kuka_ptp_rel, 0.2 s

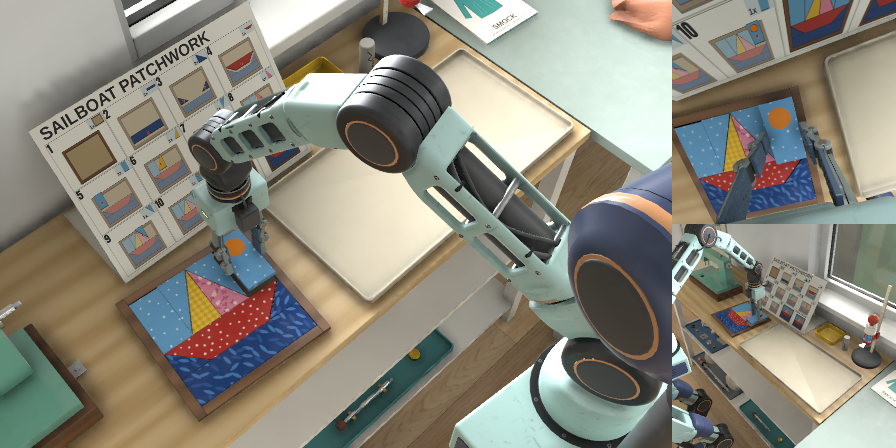R joints -23 51 -4 86 5 44 15, 562 196 53, 0 0 -100, 4 -100 0, 52. Torso joints 346. Base. Camera -101 482 1177, 45 -33 -83, -59 -80 -1

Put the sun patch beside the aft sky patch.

PTP_REL {A1 -3.31, A2 0.10, A3 -2.35, A4 1.20, A5 -1.71, A6 -1.96, A7 3.06}
GRIP(49.3)
